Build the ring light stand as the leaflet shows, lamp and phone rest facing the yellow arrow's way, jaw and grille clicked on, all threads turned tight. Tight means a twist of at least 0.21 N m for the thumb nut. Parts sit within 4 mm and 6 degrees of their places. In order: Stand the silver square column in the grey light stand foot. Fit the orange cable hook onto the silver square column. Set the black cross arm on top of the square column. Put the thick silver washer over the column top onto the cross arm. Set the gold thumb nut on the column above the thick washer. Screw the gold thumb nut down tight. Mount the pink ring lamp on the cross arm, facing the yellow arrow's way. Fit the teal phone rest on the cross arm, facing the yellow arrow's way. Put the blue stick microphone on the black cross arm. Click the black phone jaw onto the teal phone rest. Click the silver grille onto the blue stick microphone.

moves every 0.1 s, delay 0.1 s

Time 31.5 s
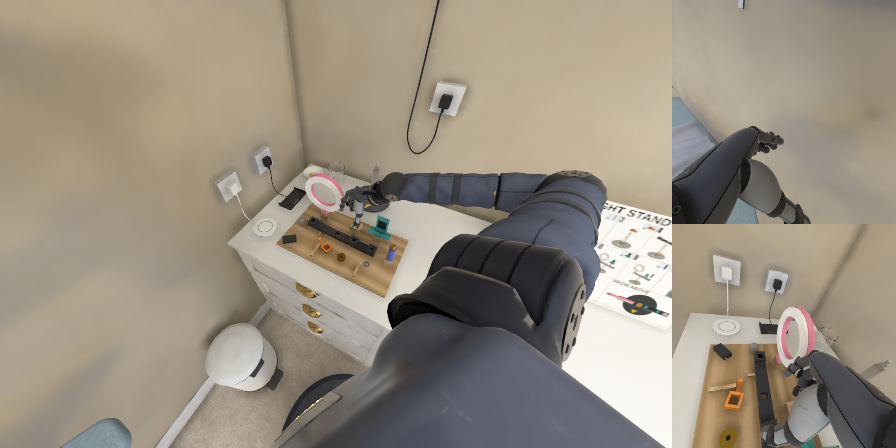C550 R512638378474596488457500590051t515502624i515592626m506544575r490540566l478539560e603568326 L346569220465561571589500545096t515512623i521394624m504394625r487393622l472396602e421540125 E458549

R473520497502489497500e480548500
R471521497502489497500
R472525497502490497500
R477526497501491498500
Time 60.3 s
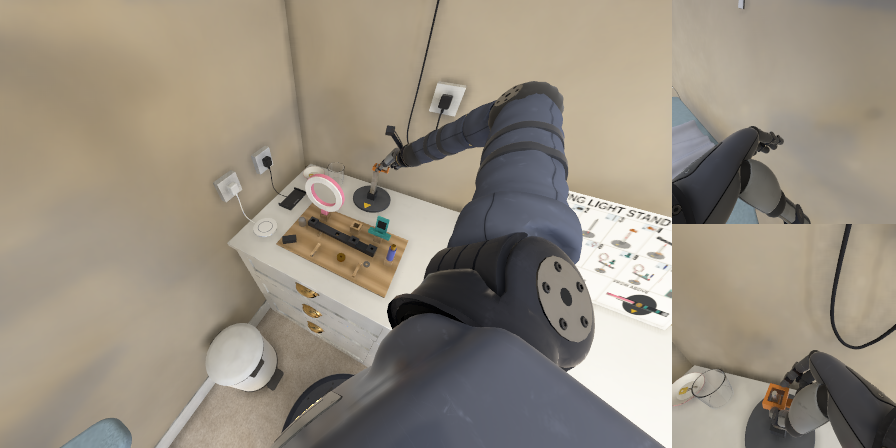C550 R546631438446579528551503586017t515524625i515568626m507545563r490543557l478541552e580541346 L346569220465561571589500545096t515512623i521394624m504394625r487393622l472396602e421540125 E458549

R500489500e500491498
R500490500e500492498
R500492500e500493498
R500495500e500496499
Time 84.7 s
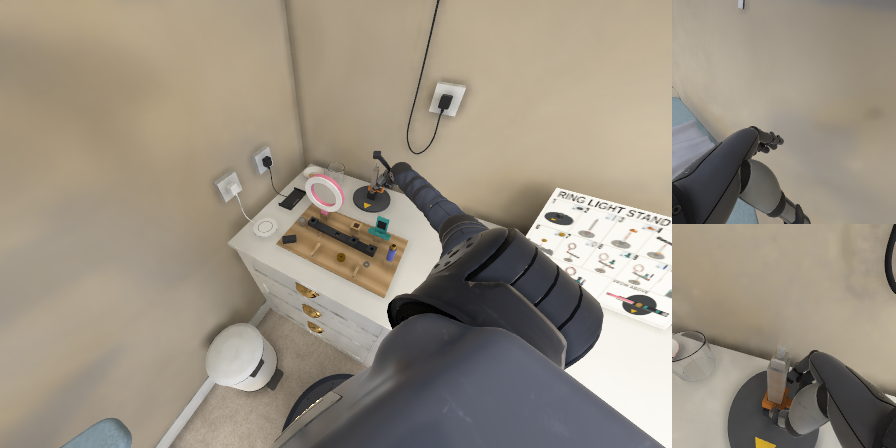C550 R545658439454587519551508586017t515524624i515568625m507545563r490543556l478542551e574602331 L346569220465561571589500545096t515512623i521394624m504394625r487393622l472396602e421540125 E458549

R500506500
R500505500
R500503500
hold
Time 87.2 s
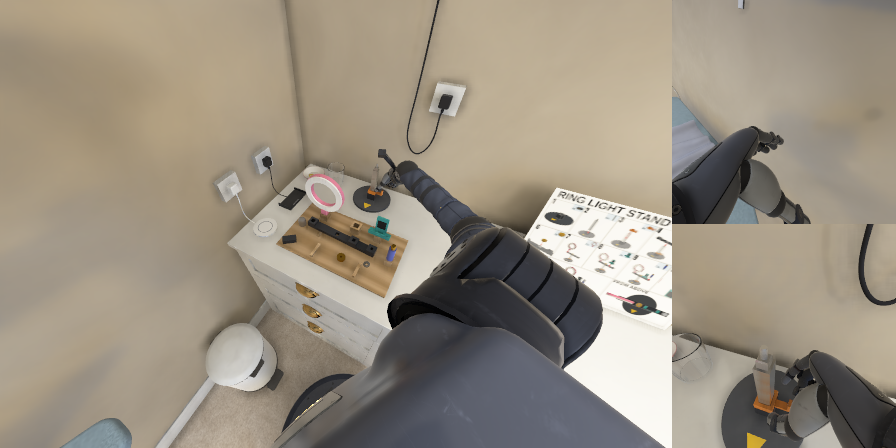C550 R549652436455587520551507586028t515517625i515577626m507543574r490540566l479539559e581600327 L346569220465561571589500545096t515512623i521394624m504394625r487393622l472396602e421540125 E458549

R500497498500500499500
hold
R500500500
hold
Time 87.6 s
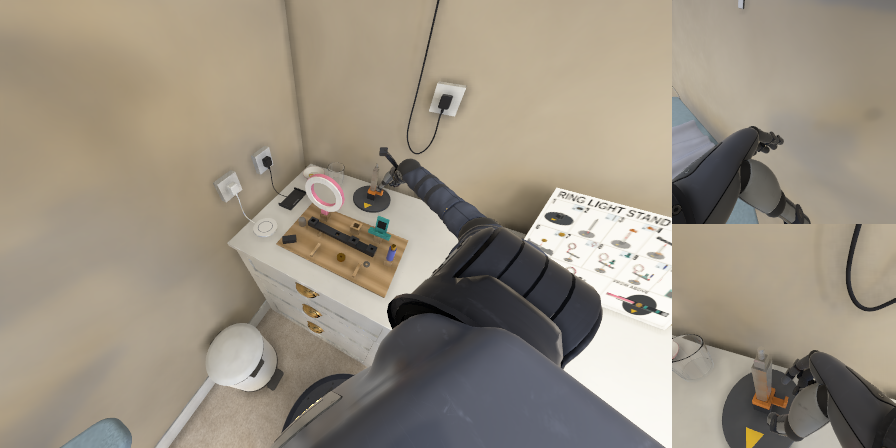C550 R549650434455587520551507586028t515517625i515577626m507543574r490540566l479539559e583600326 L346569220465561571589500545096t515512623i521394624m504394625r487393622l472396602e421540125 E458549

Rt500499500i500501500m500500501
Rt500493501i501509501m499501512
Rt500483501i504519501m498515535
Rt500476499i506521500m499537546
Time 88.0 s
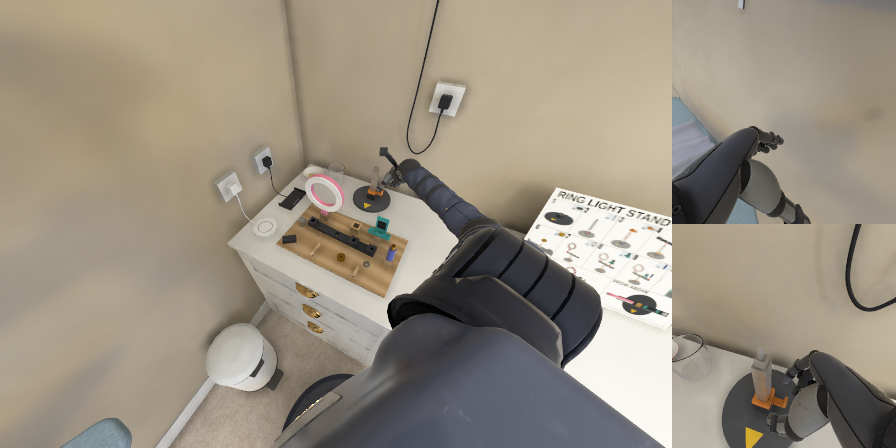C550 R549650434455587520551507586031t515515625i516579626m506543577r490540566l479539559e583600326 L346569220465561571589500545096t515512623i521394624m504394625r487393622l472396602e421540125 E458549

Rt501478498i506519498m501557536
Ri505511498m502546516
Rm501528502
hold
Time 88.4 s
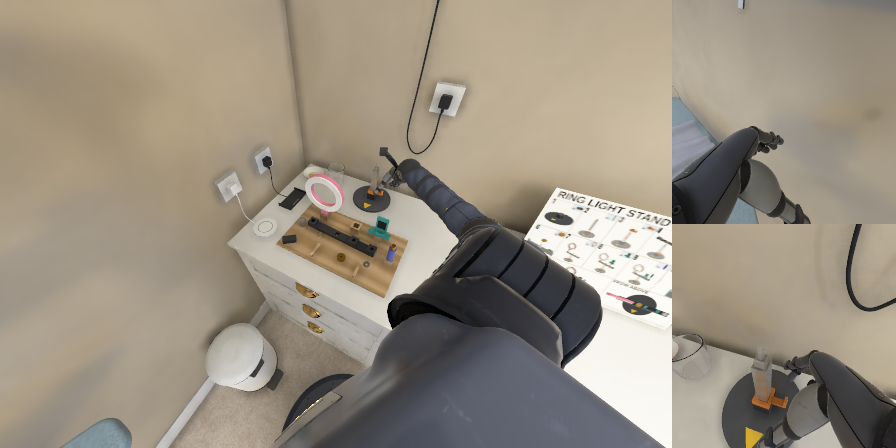C550 R549650434455587520551507586096t515489623i523604625m506596626r490540566l479539559e583600326 L346569220465561571589500545096t515512623i521394624m504394625r487393622l472396602e421540125 E458549

hold
hold
hold
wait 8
R503495497t499512501i500489501m500493500e508494499
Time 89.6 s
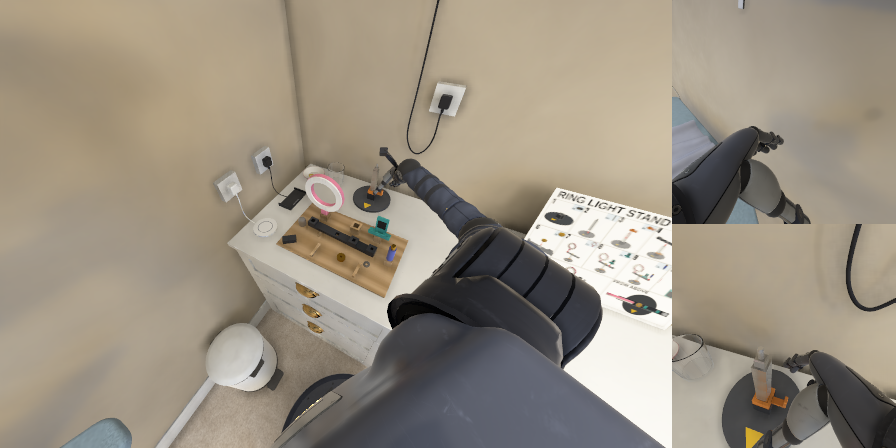C550 R549650434455587520551507586096t516488623i524606624m506606625r490540566l479539559e583600326 L346569220465561571589500545096t515512623i521394624m504394625r487393622l472396602e421540125 E458549

R507490492t499517501i500484501m500488500
R515482485499500499500t500515501i500486501m500488500
R520475478499499497500t500513500i500488500m500488500
R518471470499499496500t500513500i500488500m500488500
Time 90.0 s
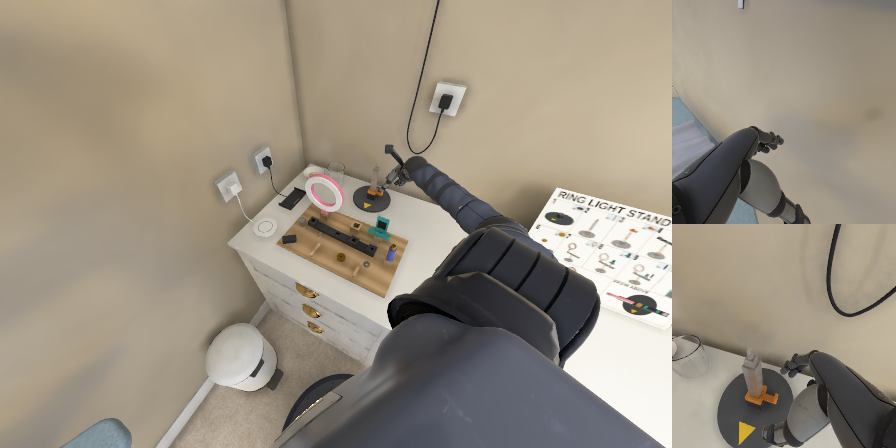C550 R554644429457588519551506586072t515504624i524590625m506594625r490540566l479539559e590596323 L346569220465561571589500545096t515512623i521394624m504394625r487393622l472396602e421540125 E458549

R510472463499499496500t500506500i500489500m500488500
R493482460499499497500t500504500i500495500m500489500
R477494459499500497500t500503500i500498500m500495500
R468501460499500497500t500501500i500499500m500500499
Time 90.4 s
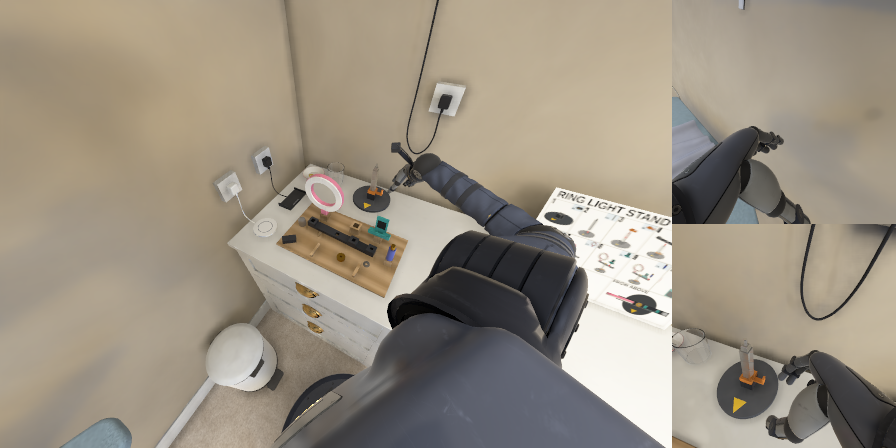C550 R555635413462590518551504586050t515513624i524578625m506579625r490540566l479539559e602591314 L346569220465561571589500545096t515512623i521394624m504394625r487393622l472396602e421540125 E458549

R464504463499499497500t500507499i500495499m500498499r500500499l500500499e499509492
R461509467499499497500t500501500i500499500m500498500r500500501l500500501e493509501
R458513471498500497500t500508500i499496500m500494500r500500499l500500499e487512507
R456515475498500497500t500498501i500502501m500500501r500500501l500500501
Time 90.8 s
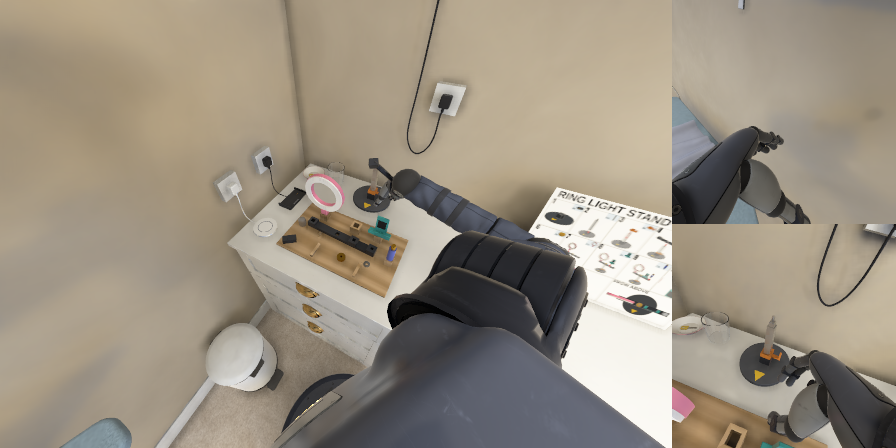C550 R539638397466593517551502586044t515518624i524576625m506577625r490540566l479539559e601596309 L346569220465561571589500545096t515512623i521394624m504394625r487393622l472396602e421540125 E458549

R456517478499499496500t500498500i500502500
R456518478499499496500
R457517478499499497500
R461520482499499498500
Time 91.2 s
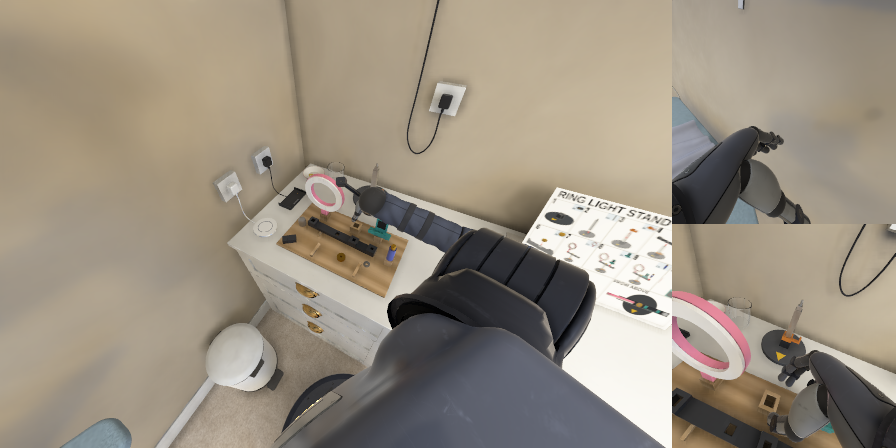C550 R519645386472595516550501586045t515517624i524577625m506577626r490540566l478539560e591604313 L346569220465561570589500545096t515512623i521394624m504394625r487393622l472396602e421540125 E458549

R468522487500500498500e473519501
R480520494500500499500
R492515500
R498508501
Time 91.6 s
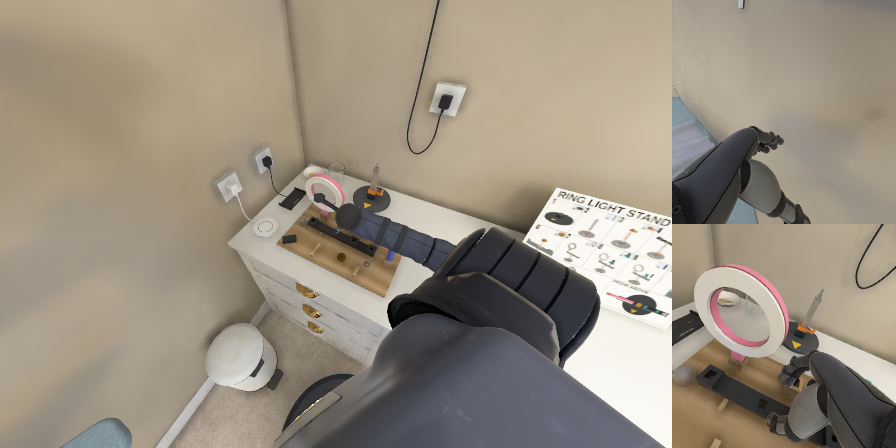C550 R508654382474595515550500586046t515516624i524577625m506578626r490540566l478539560e580613314 L346569220465561571589500545096t515512623i521394624m504394625r487393622l472396602e422540125 E458549

hold
hold
hold
hold
hold
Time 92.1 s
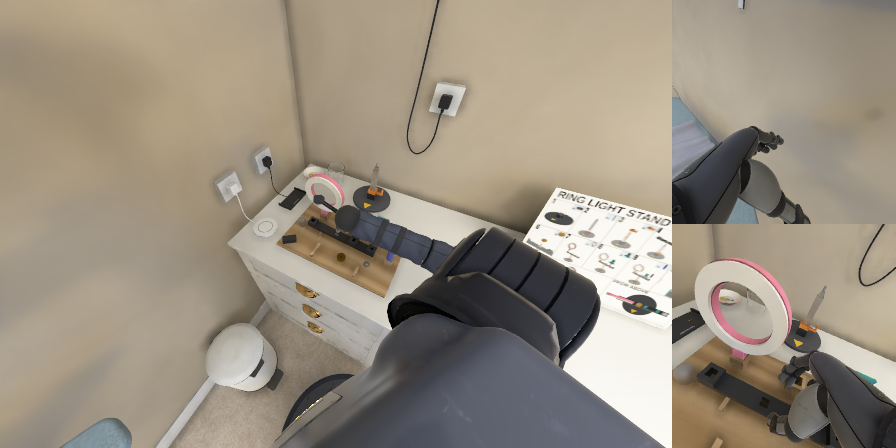C550 R507655382474595515550500587046t515516624i524577625m506578626r490540566l478539560e579614314 L346569220465561571589500545096t515512623i521394624m504394625r487393622l472396602e421540125 E458549

R499505501t500503500i500497500m500497500
R498511502t500506500m500497499r500500499l500500499
R496517503t500502500m500497500r499500500l501500500
R494521503t500507499i500497500m500496499r500500499l501500499
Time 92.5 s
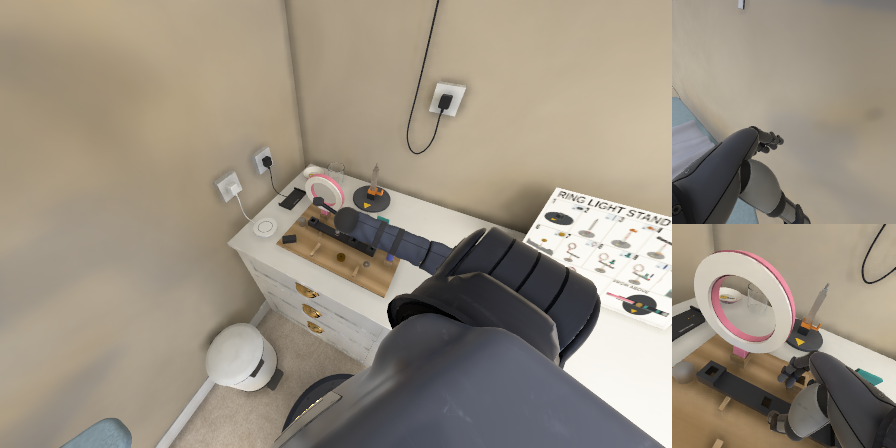C550 R507658383474595515550500587040t515520624i524575625m506575625r490540566l478539559e578615313 L346569220465561571589500545096t515512623i521394624m504394625r487393622l472396602e421540125 E458549

R494519503t500499500i500499500m501500500r500500501l501500500
R496515503i500501500m500501500r500501500
R497512502i500501500l500500501
R498510502
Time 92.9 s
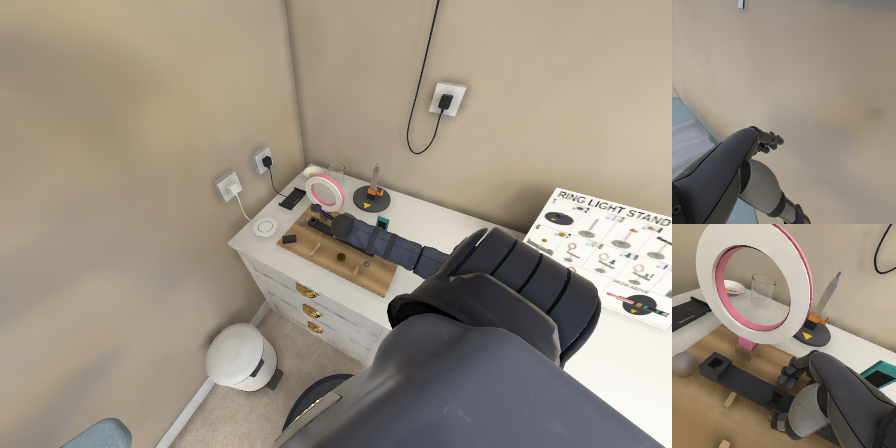C550 R505666384474595515550500587038t515521624i524574625m507574625r490540566l479539559e574617312 L346569220465561571589500545096t515512623i521394624m504394625r487393622l472396602e421540125 E458549

R499506501
Rr500499500
hold
Rt500504500i500496500m500496500
Rt500505500i500495500m500495500
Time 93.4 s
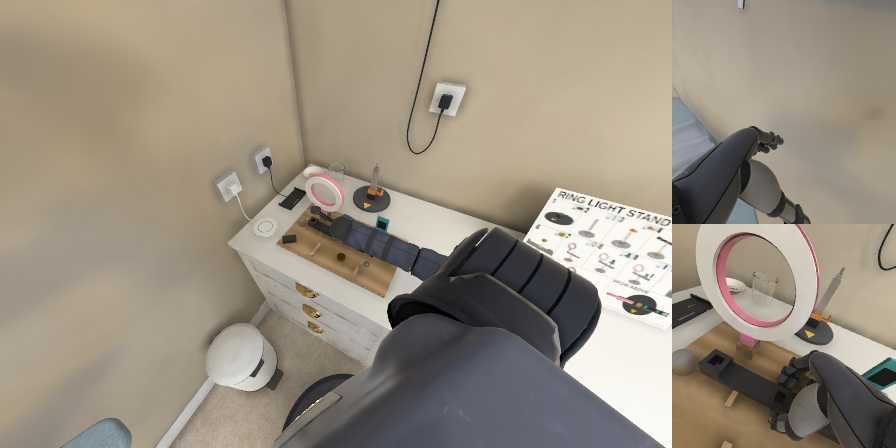C550 R504669384474595515550500587040t515520624i524574625m506574625r490540566l479539560e573618312 L346569220465561571589500545096t515512623i521394624m504394625r487393622l472396602e421540125 E458549

Ri500495500
Rt500504500i500495500m500495500
Rt500498500i500495500m500495500
Rt500498500i500501500m500498500
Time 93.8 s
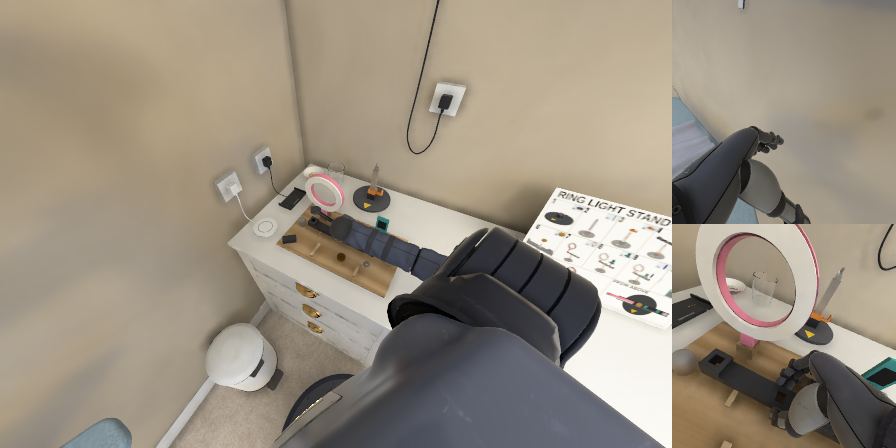C550 R504669384474595515550500587030t515524624i524568626m506569625r490540566l479539560e573618312 L346569220465561571589500545096t515512623i521394624m504394625r487393622l472396602e421540125 E458549

Rt501509498i499497499m500498499r500501499l500500499
Rt502520496i499493498m500495498r500500497l500500497
Rt502525493i499489497m500492496
R500497500t502522494m500490496r500500497l501500497e501498504
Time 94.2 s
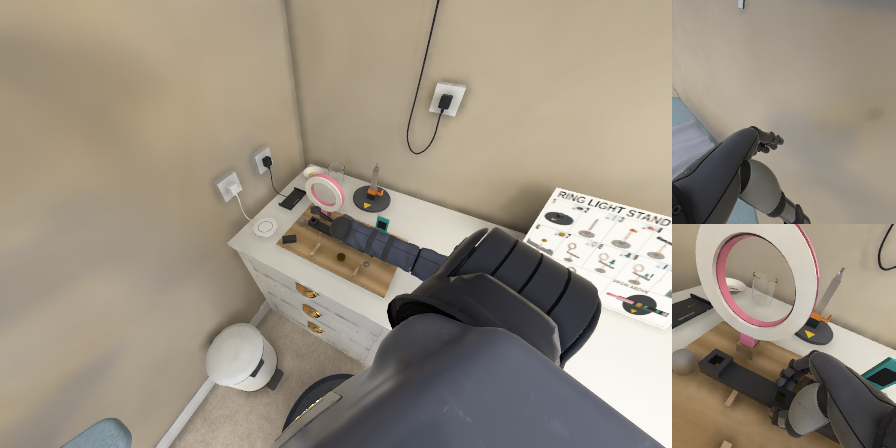C550 R504669384474595515550500587027t515526624i523568625m506568625r490540564l479539558e573618312 L346569220465561571589500545096t515512623i521394624m504394625r487393622l472396602e421540125 E458549

R500492500t502522494i499487497m499489496r500500497l501501497
R500486500m499489496r500500497
R500483500t502522493i498488497r500500497l500500498
R500485500r500501497l500500498
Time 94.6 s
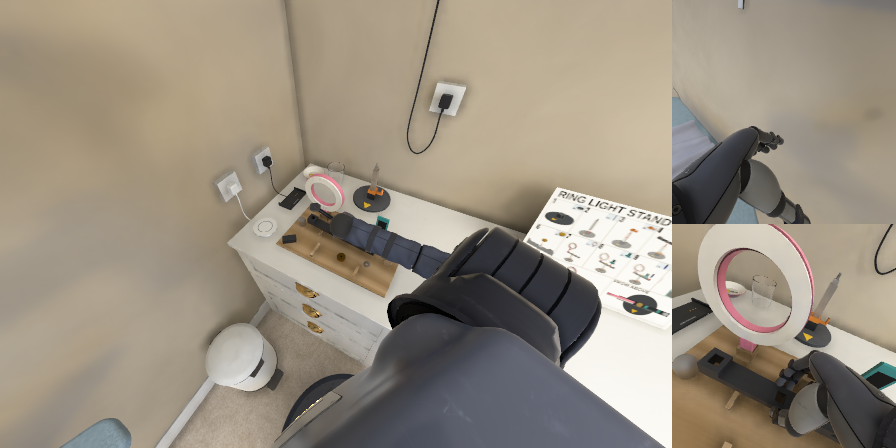C550 R504664384474595515550500587027t515526624i524567625m506567625r490540561l479540555e573617313 L346569220465561571589500545096t515512623i521394624m504394625r487393622l472396602e421540125 E458549

R500490500
R500495500r500501498l500501498
hold
hold
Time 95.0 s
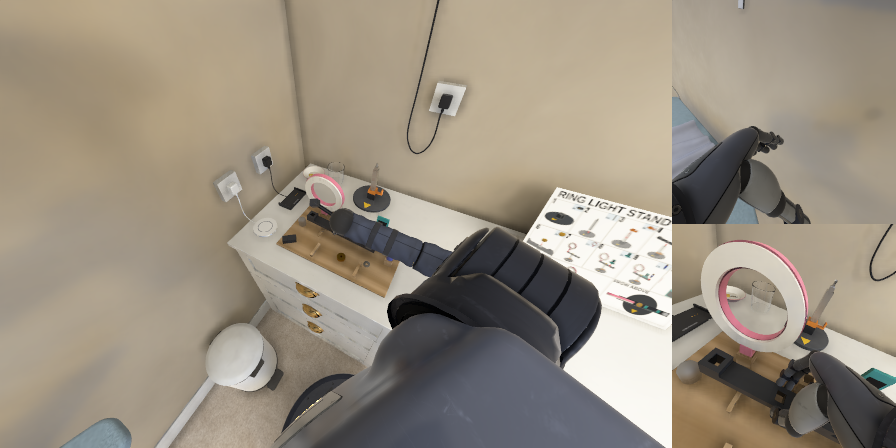C550 R504661384474595515550500587026t515526624i523567625m506567625r490541558l479541552e574616314 L346569220465561571589500545096t515512623i521394624m504394625r487393622l472396602e421540125 E458549

Rr499501499l500501499
R500499500
R501494499
R503486498r500501499
R508473496
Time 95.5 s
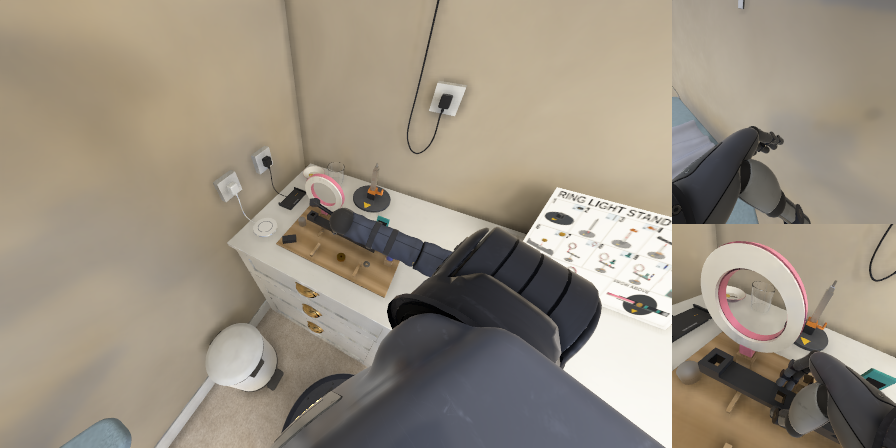C550 R504660384474595515550500587026t515526624i523567625m506567625r490542557l478542551e574616314 L346569220465561571589500545096t515512623i521394624m504394625r487393622l472396602e421540125 E458549

R511462495e515486507
R513455494500500499500e517483509
R515452493e516483509
R515451492e515483509
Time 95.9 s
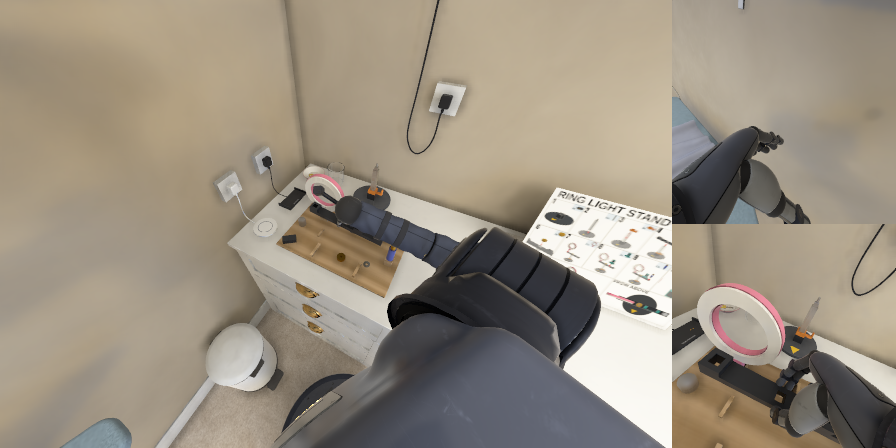C550 R509645382474595516550500586026t515526624i523567625m506567625r490542556l478542551e580611316 L346569220465561571589500545096t515512623i521394624m504394625r487393622l472396602e421540125 E458549

R515450493e514482509
R516450495e513481510
R518451498
R522456505
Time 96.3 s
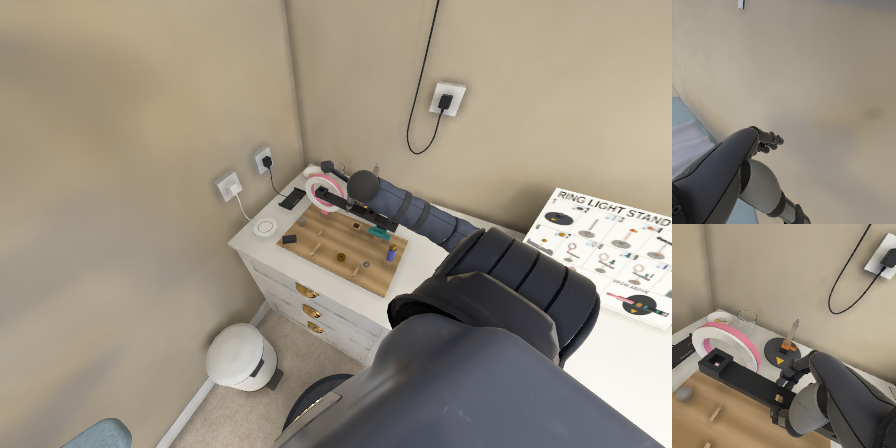C550 R516623379474595516550499586026t515526624i523567625m506567625r490542556l478542551e586603320 L346569220465561571589500545096t515512623i521394624m504394625r487393622l472396602e421540125 E458549

R525463515499499498500
R528478528498499497500
R529492538498500497500
R526501544499500497500e505487506
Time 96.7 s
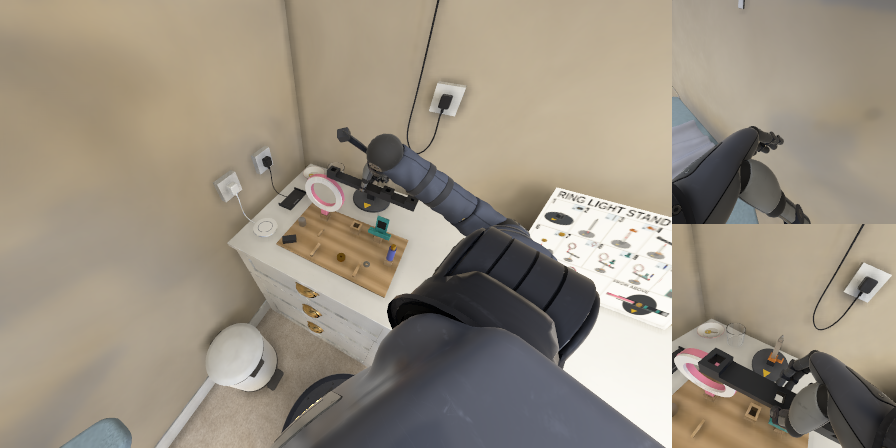C550 R526608386476596514550500587026t515526624i523567625m506567625r490542556l478542551e591596323 L346569220465561571589500545096t515512623i521394624m504394625r487393622l472396602e421540125 E458549

R522503547499500498500e503486509
R518505548
R514507549501500499500
R511508550501500499500
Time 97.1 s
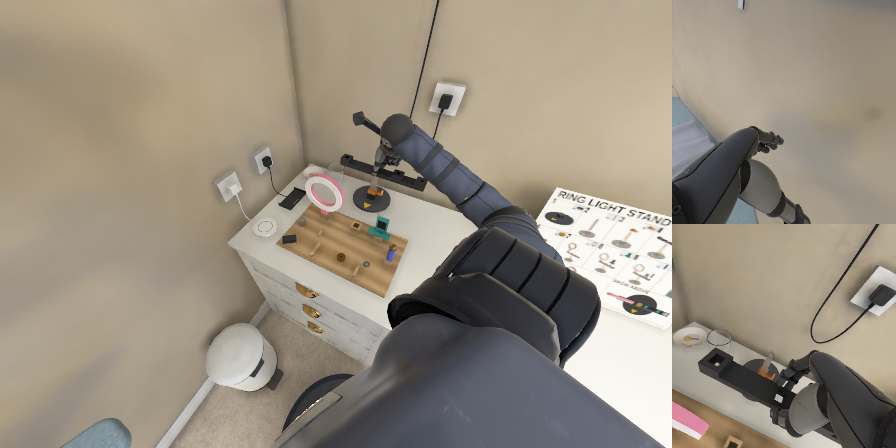C550 R537609406479597511549501587026t515526624i523567625m506567625r490542556l478542551e591590327 L346569220465561571589500545096t515512623i521394624m504394625r487393622l472396602e421540125 E458549

R509508550
R508509550
R508510547
R506512536
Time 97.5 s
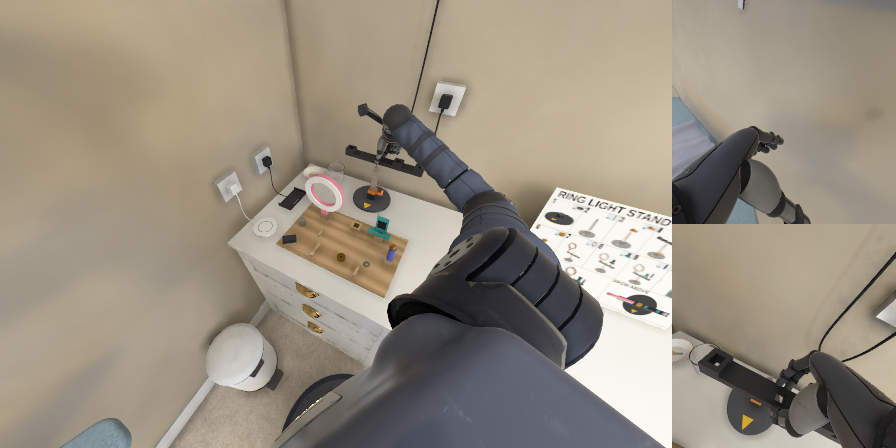C550 R541613428479597511549501587026t515526624i523567625m506567625r490542556l478542551e582588335 L346569220465561571589500545096t515512623i521394624m504394625r487393622l472396602e421540125 E458549

R503515524
R501516512
R500514504
R499508500
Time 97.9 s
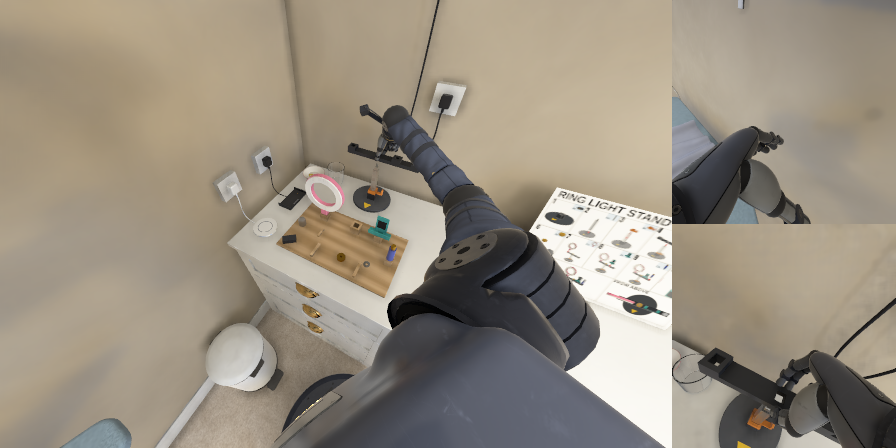C550 R544619440479597511549500587026t515526624i523567625m506567625r490542556l478542551e574588340 L346569220465561571589500545096t515512623i521394624m504394625r487393622l472396602e421540125 E458549

hold
hold
hold
hold
